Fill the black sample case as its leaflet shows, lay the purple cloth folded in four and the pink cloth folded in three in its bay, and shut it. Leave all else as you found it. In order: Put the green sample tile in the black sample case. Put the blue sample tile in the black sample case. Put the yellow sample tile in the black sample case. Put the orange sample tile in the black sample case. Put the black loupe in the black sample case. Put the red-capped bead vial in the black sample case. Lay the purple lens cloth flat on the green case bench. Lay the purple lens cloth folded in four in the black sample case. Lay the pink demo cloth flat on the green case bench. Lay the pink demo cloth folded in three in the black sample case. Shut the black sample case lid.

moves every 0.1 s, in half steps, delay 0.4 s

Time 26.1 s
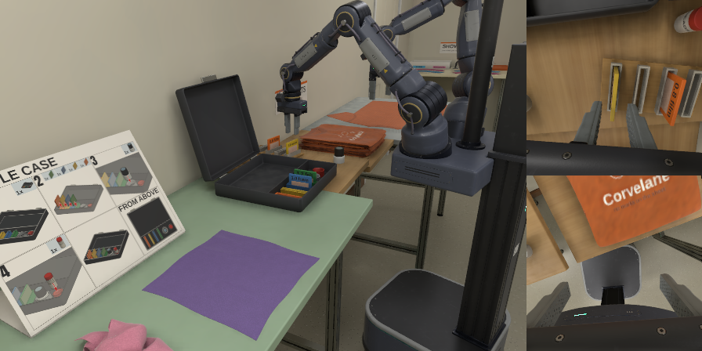C521 R614574643500600500571500570110e684480639 L525602621500600500423500563030e569499574

L502538498
L502526498
L502514498
hold
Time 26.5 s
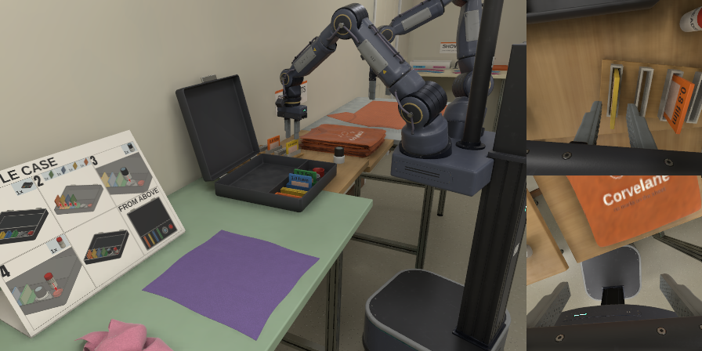C521 R614574643500600500571500570110e684480639 L524608622500600500423500563030e568502576

hold
L502496500500500500470
hold
hold
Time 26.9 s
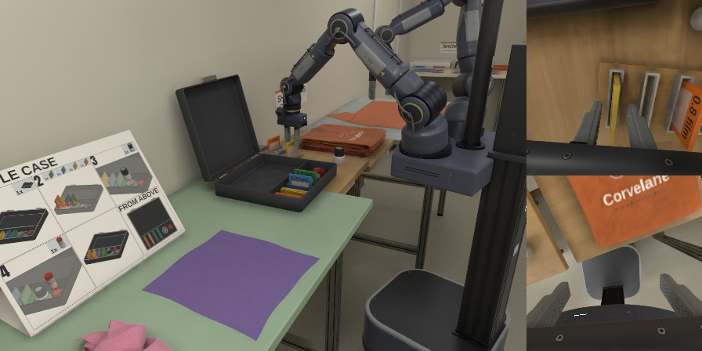C521 R614574643500600500571500570110e684480639 L524615621500600500423500563030e566505578

hold
hold
hold
hold
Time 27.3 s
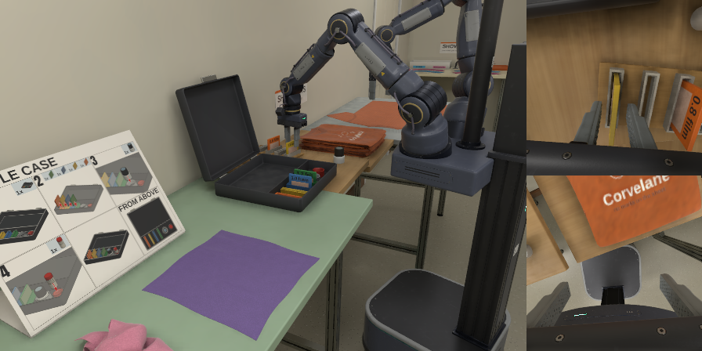C521 R614574643500600500571500570110e684480639 L524615621500600500423500563030e566505578

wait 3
L502476498
L502450498
L502422492
L502412482500502500500
